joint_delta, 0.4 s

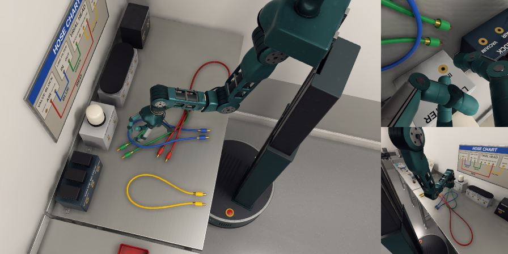R joints -35 9 103 0 -108 -27, 419 296 99, 35 61 -71, 31 64 70, 32, tips 0 30 107, 19 11 152, -19 11 152. Torso joints 838. Base. Camera 5 755 1440, 16 -40 -90, -88 -47 5

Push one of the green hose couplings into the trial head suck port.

R495588316488532507499t500500499i500500500m500500500 B500500500
